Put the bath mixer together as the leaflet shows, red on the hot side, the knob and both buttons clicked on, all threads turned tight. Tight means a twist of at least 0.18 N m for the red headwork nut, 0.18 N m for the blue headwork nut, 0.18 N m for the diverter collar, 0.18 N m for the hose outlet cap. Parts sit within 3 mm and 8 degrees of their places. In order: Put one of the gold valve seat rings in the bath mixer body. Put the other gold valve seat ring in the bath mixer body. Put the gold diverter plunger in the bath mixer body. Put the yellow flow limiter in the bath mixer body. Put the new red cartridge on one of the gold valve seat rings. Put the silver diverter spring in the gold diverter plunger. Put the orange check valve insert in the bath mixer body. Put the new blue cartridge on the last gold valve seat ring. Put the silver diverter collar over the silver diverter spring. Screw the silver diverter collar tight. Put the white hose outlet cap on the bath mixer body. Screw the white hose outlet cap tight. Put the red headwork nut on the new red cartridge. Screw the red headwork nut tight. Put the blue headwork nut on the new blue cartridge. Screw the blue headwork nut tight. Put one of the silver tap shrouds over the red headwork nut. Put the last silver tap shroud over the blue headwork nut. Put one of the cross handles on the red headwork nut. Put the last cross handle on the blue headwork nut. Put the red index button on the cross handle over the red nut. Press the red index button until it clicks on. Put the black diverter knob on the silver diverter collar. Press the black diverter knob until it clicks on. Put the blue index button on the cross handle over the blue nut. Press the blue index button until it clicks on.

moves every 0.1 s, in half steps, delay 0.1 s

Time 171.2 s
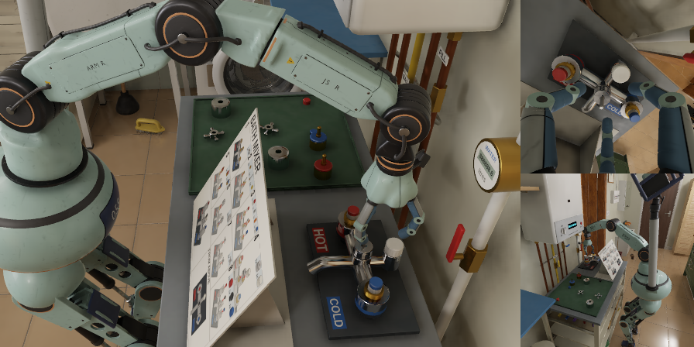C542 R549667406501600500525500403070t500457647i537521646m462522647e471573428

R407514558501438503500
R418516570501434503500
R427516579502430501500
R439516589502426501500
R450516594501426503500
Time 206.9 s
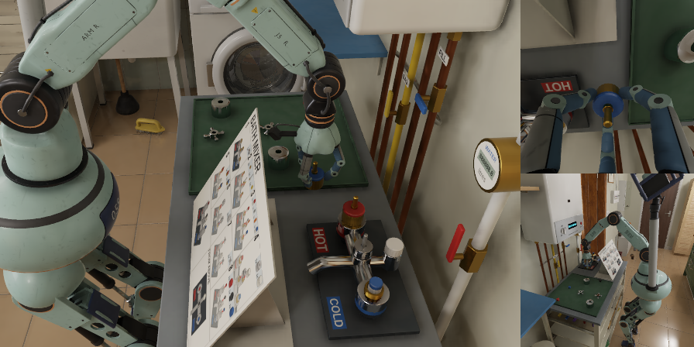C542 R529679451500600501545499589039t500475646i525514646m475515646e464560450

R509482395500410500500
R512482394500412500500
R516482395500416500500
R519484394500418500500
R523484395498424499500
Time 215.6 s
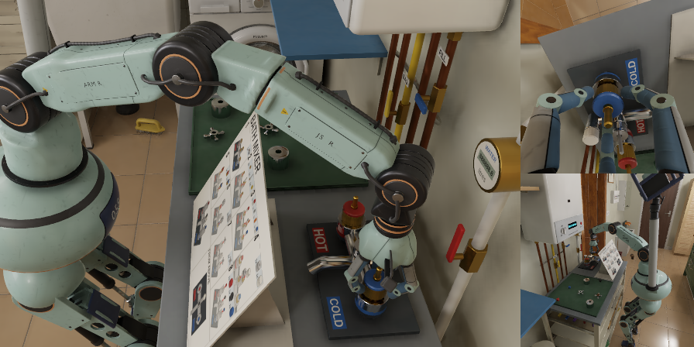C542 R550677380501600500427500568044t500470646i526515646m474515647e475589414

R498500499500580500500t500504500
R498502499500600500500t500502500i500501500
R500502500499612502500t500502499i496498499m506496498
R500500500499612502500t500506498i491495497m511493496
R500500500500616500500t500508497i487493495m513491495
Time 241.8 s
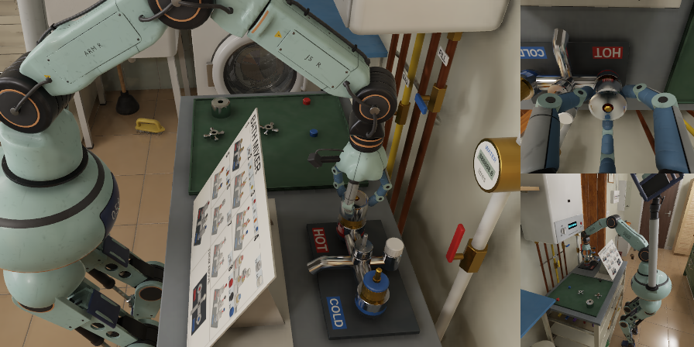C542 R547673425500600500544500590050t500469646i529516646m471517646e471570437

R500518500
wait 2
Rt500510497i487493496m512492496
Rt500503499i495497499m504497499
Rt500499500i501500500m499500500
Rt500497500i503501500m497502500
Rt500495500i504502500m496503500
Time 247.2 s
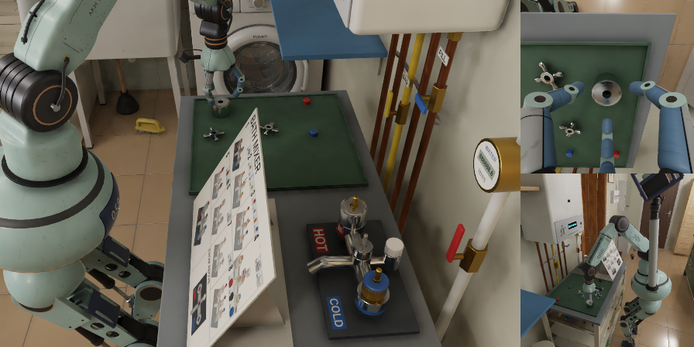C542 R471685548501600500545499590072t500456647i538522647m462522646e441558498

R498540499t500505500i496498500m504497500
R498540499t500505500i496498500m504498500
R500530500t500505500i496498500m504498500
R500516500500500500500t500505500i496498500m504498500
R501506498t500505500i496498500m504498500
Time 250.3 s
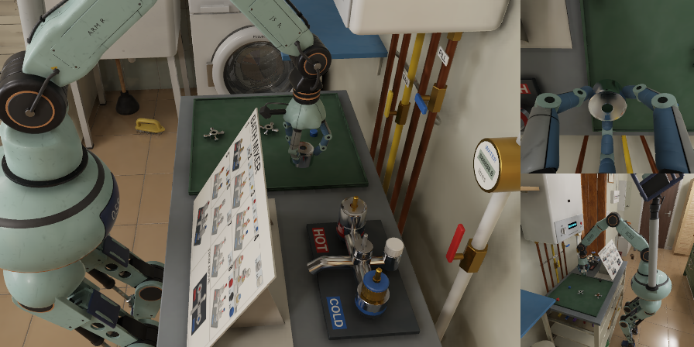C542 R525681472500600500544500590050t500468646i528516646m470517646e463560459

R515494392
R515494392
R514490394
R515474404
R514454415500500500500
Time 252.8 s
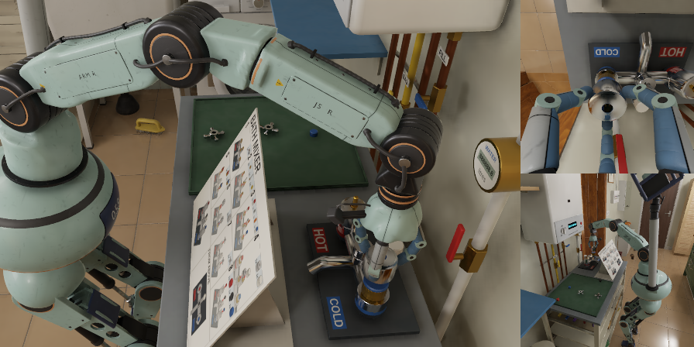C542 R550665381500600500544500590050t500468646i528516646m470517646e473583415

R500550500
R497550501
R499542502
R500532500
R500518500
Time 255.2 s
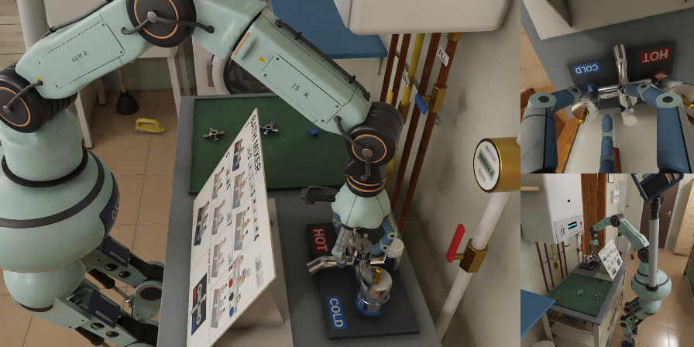C542 R539668395501600499564500577063t500460646i534520646m466520647e467569422

R455514598501554503500
R461516599500550500500
R469516602500540500500
R476516602502526501500
R481516606502514501500
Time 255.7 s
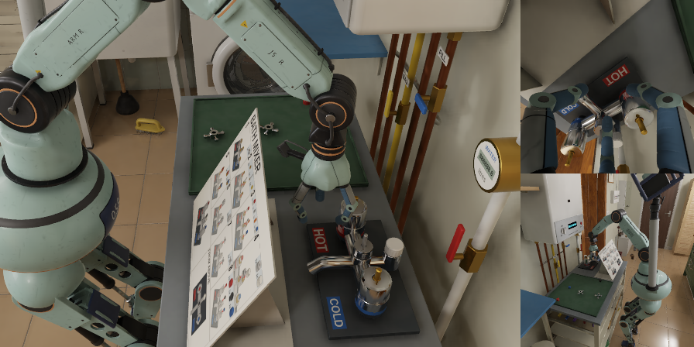C542 R529672422501600499590500543063t500460646i534520646m466520647e461558435

R485516604502506501500
R488516606
R491516605
R492516608
R494516605
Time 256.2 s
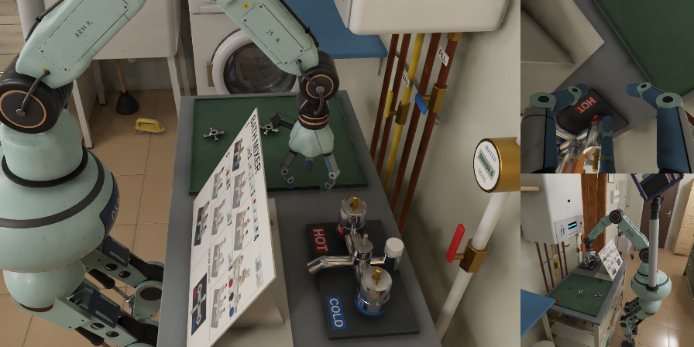C542 R525677451500600500592500539063t500460646i534520646m466520647e461556448

R493516606
R490516604
R487516605
R485516604500500500500
R481516606
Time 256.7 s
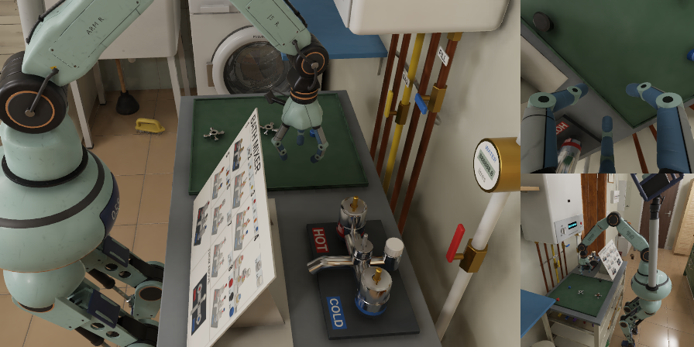C542 R522681480500600500592500539063t500460646i534520646m466520647e462559461

R478516604
R473516603
R467516601
R463516601
R459516596
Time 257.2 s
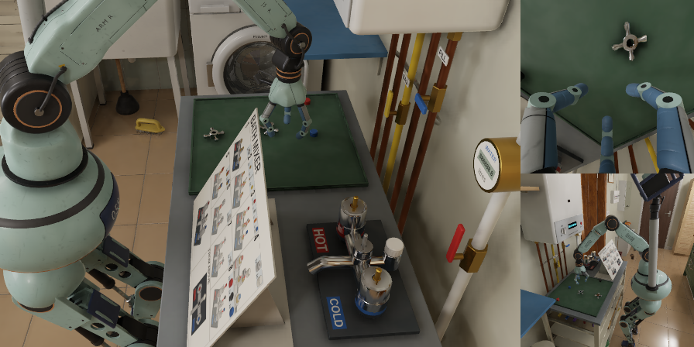C542 R514686511500600499592500539063t500460646i534520646m466520647e460564479

R460514584
R468510565
R476508542
R490504518
hold
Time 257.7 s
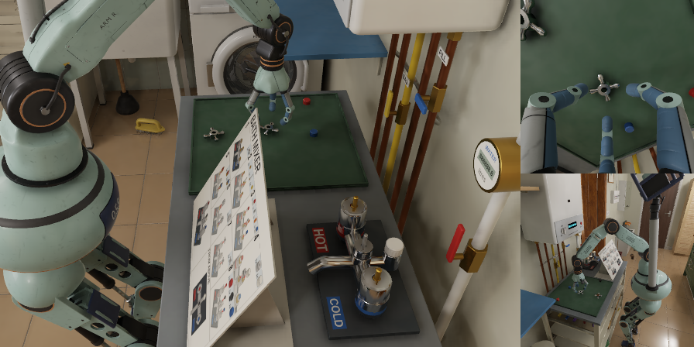C542 R507689526500600499592500539063t500460646i534520646m466520647e458566487

hold
hold
R503522499t500505500i496498500m505497500
R504542501
R504544501t500505500i496498500
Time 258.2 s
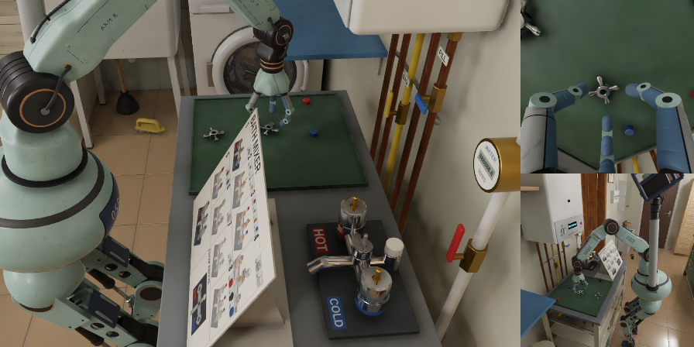C542 R507692526500600500592500539059t500463647i533519646m468519647e459568487

R503532499t500505500i496498500m505497500
R500518500t500505500i496498500m505497500
R500506500t500505500i496498500m505497500
Rt500505500i496498500m505497500
R498502499t500505500i497497500m500500499
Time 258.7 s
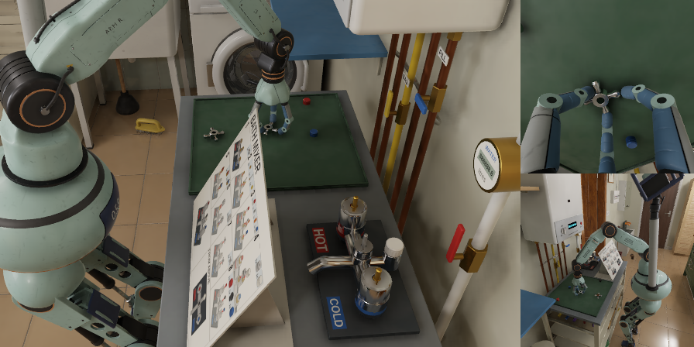C542 R508698526500600500592500539045t500470647i527516646m474515647e461572489

Rt500499500i497497500
Rt500501499i500499500m502498499
R500498500t500505498i495497498m508494498
R504482498t500511497i490495496m513492496
R508464491t500513496i487493495m515491495
R522458471i487493495
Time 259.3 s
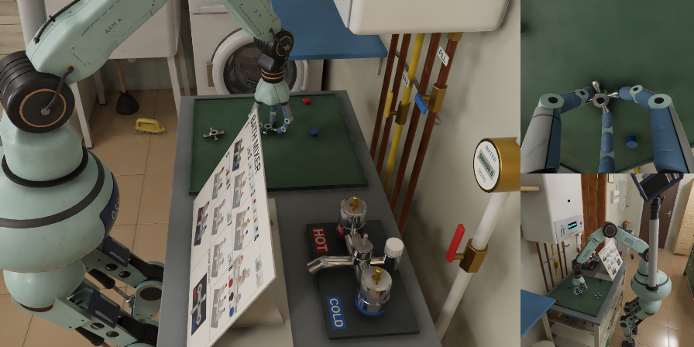C542 R508696526500600500592500539041t500472646i524514646m476514646e461572489

R536460447
R541468426m513490494
R536476411
R528480403
R521482401
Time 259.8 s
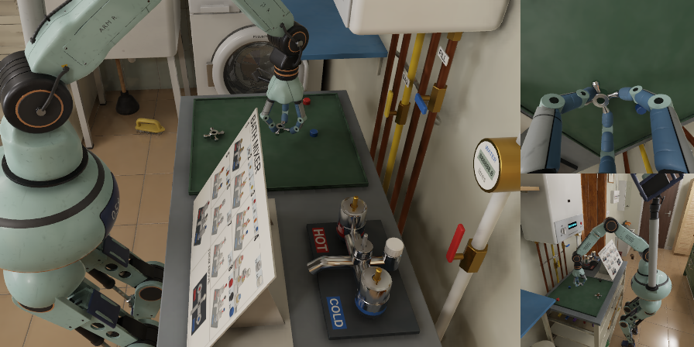C542 R516687510500600500592500539040t500472646i524514646m476515647e462565478

R519482401
R516484402
R513484402500500500500
R513482402
R513482402500494500500
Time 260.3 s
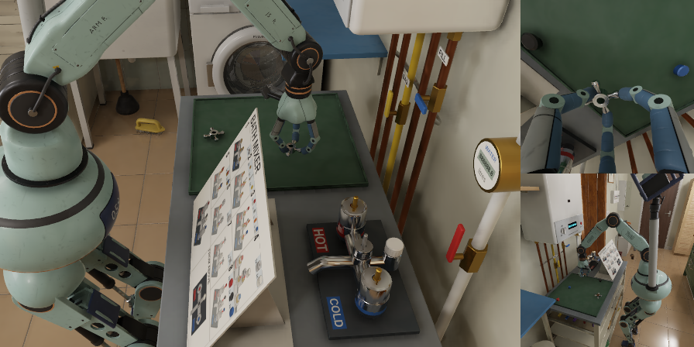C542 R521683483500600501592500539040t500472646i524514646m476515647e462560464

R514482401498490499500
R514482401497486501500
R514482401499482502500
R517482400500478500500
R520480403500478500500
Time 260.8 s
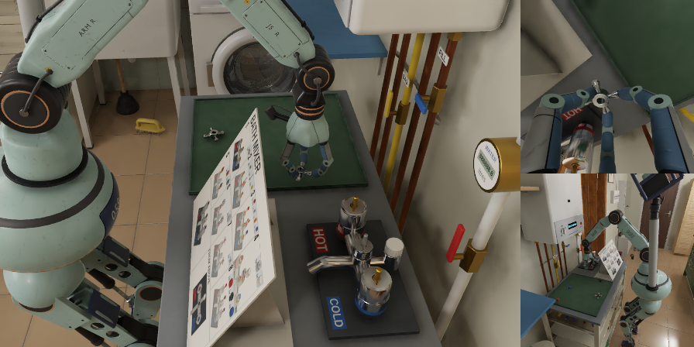C542 R525677454500600501586500550039t500472646i524514646m476515647e461556449

R525472406498478499500
R528462410498478499500
R533448423500478500500
R542438439500478500500
R556450461499482502500
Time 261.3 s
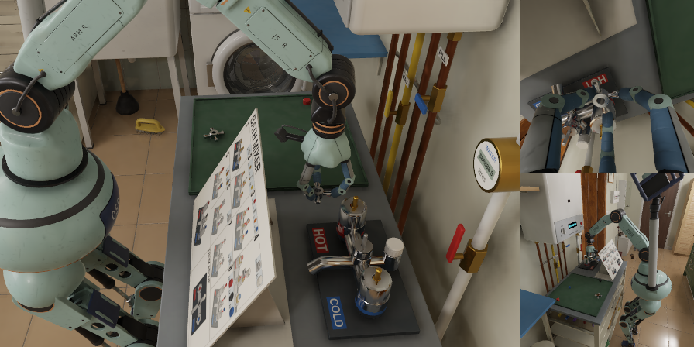C542 R533667430500600501574499567039t500472646i524514646m476514647e461557439

R568472478497486501500
R564496498498490499500
R550508512500492500500m513489494
R525510512
R508504506
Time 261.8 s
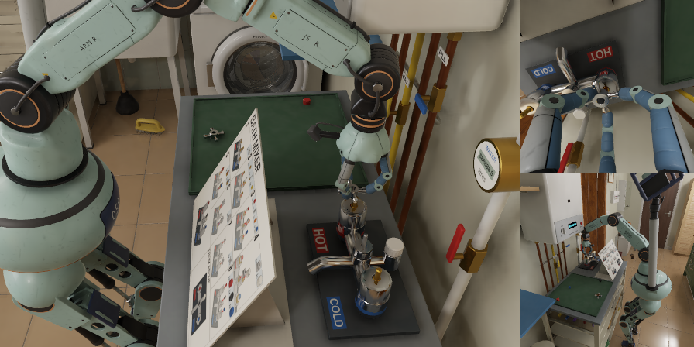C542 R547662427500600500566500575039t500472646i524514646m476514647e468566438

hold
hold
R503510499499500497500i489492495
R504518501
R503520499
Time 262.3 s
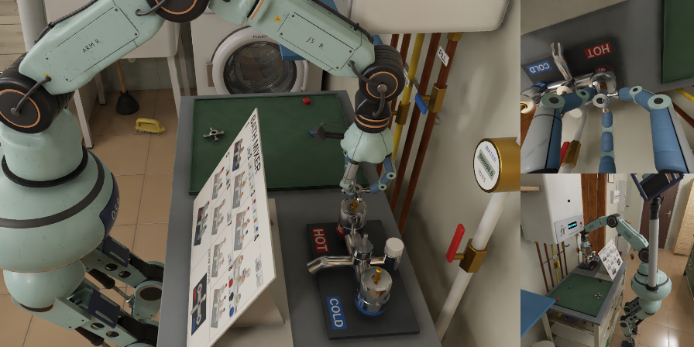C542 R548663427500600500566500575039t500472646i523514646m476514647e469567438

R503514499
R500508500
hold
hold
hold
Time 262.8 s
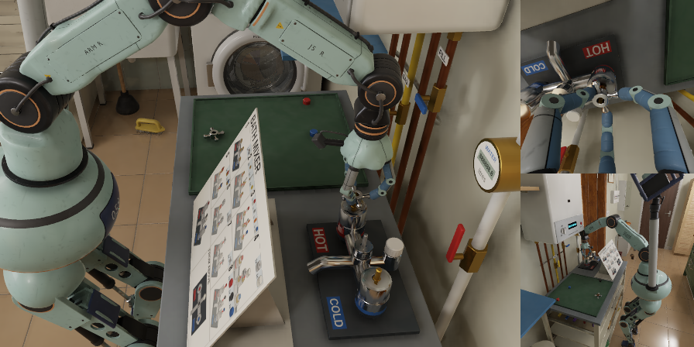C542 R549667428501600500566499575039t500472647i523514646m476514647e470568438

R500516500
R500530500
R500522500
R500508500
hold
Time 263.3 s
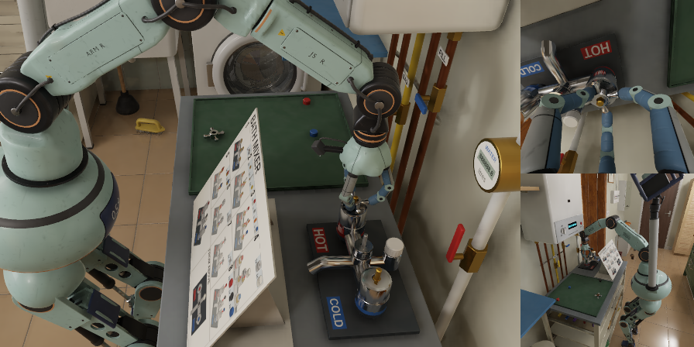C542 R549671427501600500566499575039t500472647i523514646m476514647e471570438

hold
Rt500509497i492494497m510492496
Rt500503499i497498499m503497499
Rt500499500i501501500m499501500
Rt500497500i503502500m497502500
Rt500495500i504502500m496502500
Rt500488500i510505500m490506500
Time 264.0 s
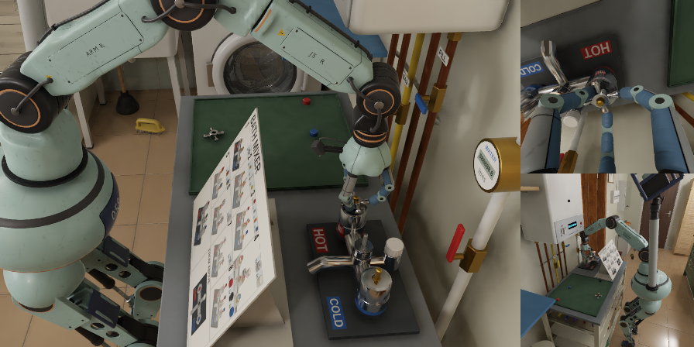C542 R549671428501600500566499575045t500469647i526516646m473516647e471570438

Rt500491500i508504501m492504500
Rt500495500
Ri502501500
hold
R500496500
R495474497
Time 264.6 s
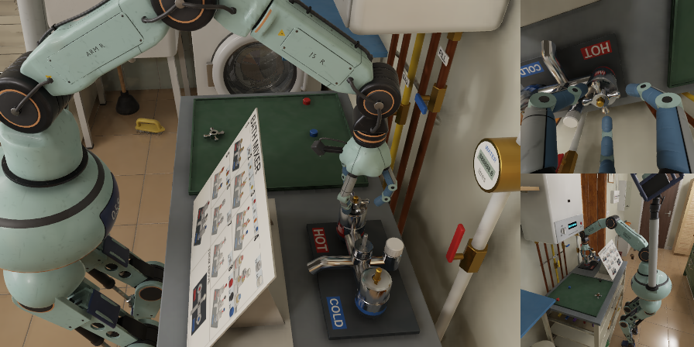C542 R549671427501600500566499575064t500460647i534520646m465520647e471570438

R486454495500498500500
R458454491500496500500
R432466490500492500500
R424492509500490500500
R436522534500488500500
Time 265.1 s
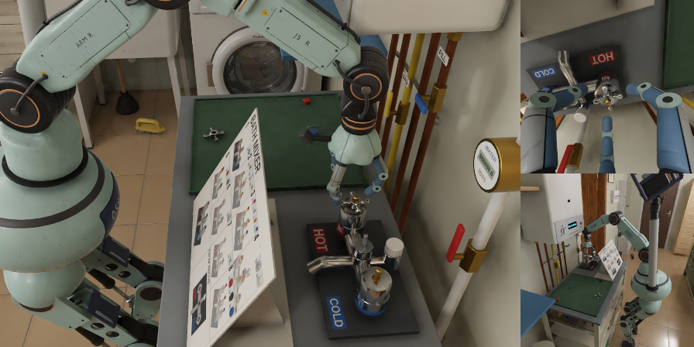C542 R538662426502600500562499578064t500460647i534520646m465520647e461557439

R456550554501486503500
R475566565501486503500
R487564576499486502500
R489552587500486500500
R489532594500488500500
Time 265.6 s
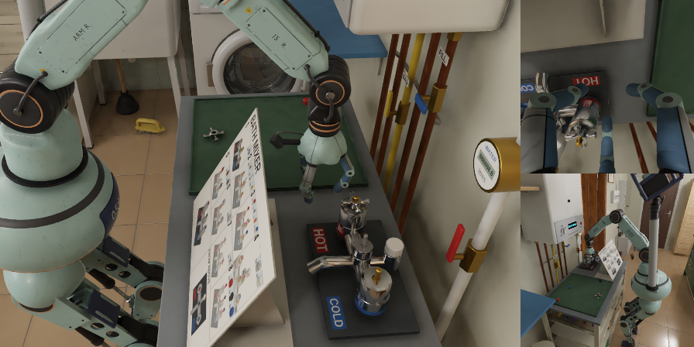C542 R530674440501600500553500585064t500460647i534520646m465520647e462557445

R490518600500490500500
R489510601
R486510602
R482510601503498499500
R476510600
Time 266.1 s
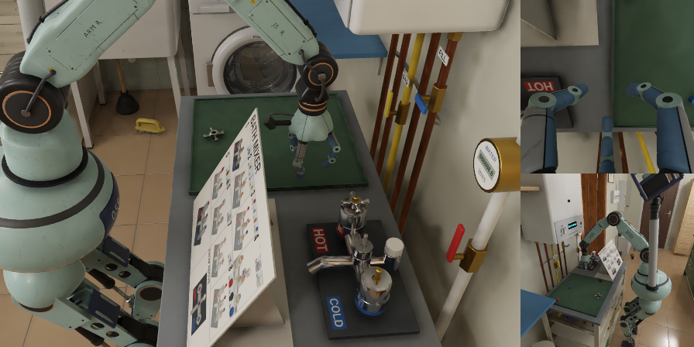C542 R526680470501600500547500588064t500460647i534520646m465520647e463559459

R470510598500500500500
R463510593
R454510592
R446510587
R436510580
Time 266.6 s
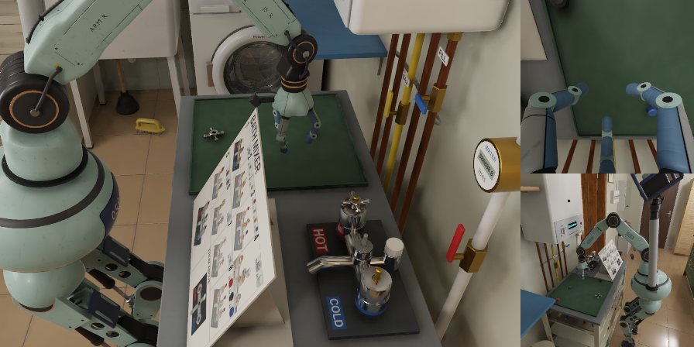C542 R517683494501600499547500588064t500460647i534520646m465520647e460560470

R428510574
R420510564
R414510555
R411508546
R406510538
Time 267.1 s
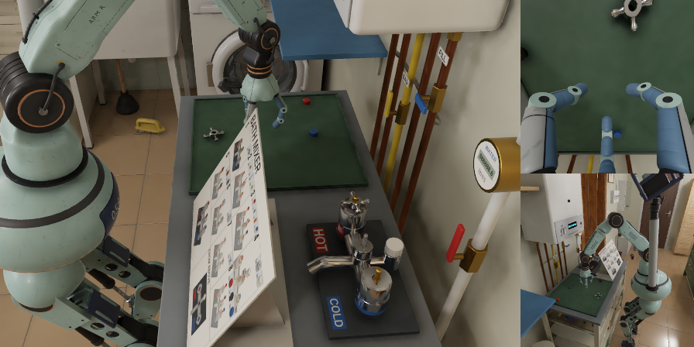C542 R497686513501600500547500588064t500460647i534520646m465520647e453556480

R403510528
R407508523
R421508516
R440506510
R471502504
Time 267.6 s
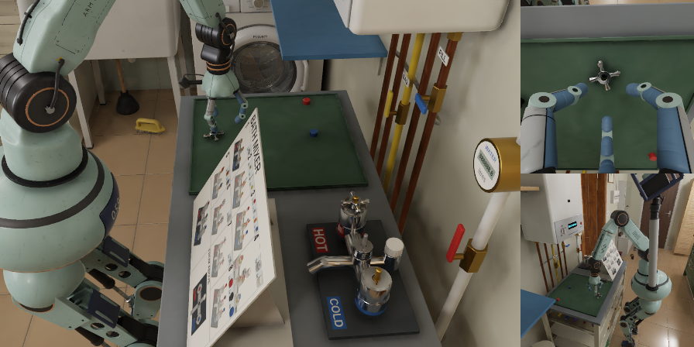C542 R472688521501600500547499588064t500460647i534520646m465520647e444552485

R492500502
hold
hold
R501524498t500505500i496498500m505498500
R501544498
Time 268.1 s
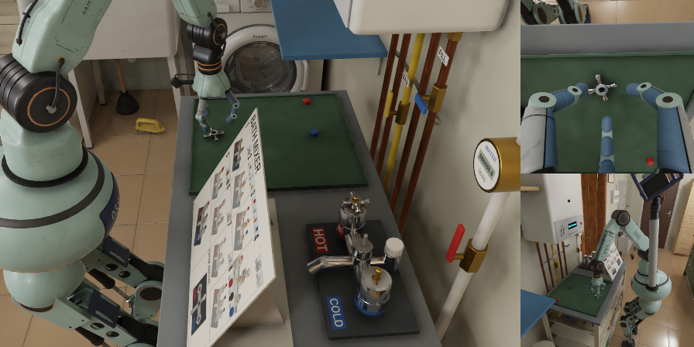C542 R469689521501600500547499588064t500460647i534520646m465520647e443553487

R501542498499500502500t500505500i496498500m505497500
R500530500t500505500i496498500m505497500
R500518500t500505500i496497500m505497500
Rt500505500i496497500m505497500
R500502500t500505500i496498500m505497500
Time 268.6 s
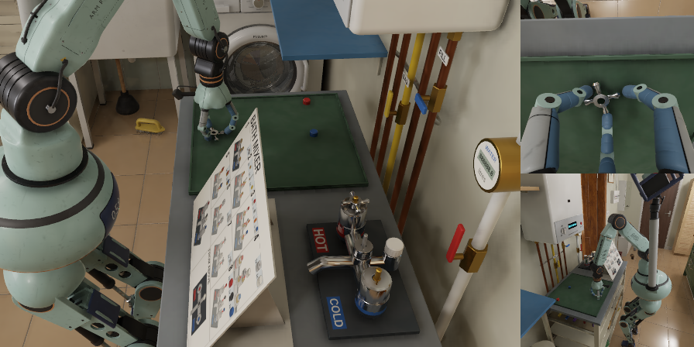C542 R469698521500600500547500588049t500468647i528517646m472516647e447557490

Rt500505500i496498500m501500500
Rt500500499i496498500
Rt500502499i500499500m503498499
R502498501t500506498i495497498m509494497
R504482501t500511497i490494496m514491495
